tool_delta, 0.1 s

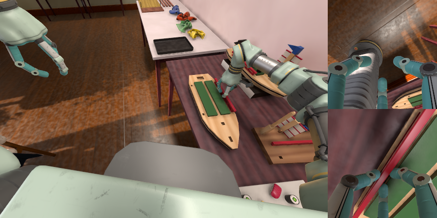R 351 499 479, 9 100 -1, -99 9 -14, 23, tips 0 -13 147, 18 13 147, -19 13 146. L -342 227 321, 1 100 0, -15 1 99, 46, tips 0 31 146, 26 -15 147, -27 -15 147. Base. Camera 585, 0 81 59, 100 0 0

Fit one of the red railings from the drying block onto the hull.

R500501492500500500505t500497500i504501500m497501500 L500500500500500500501t500500501i501500500m500500500 B500500500
